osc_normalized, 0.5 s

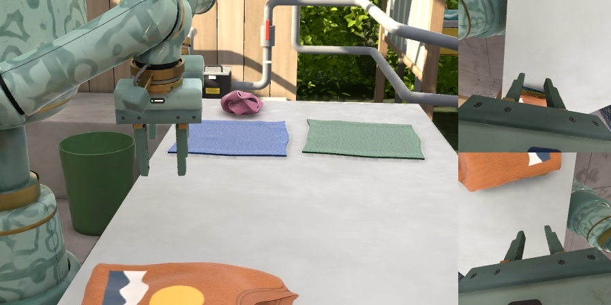R 342 -91 971, -3 13 -99, -95 -30 -1, 40. L 294 51 974, 9 -30 -95, 95 30 0, 40. Base. Camera 660 -834 1269, -27 90 -33, 96 29 0

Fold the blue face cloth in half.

[0.000, 0.000, 0.000, 0.000, 0.000, 0.000, 0.27, 0.000, 0.000, 0.000, 0.000, 0.000, 0.000, 0.27, -0.102, 0.711, 0.074]
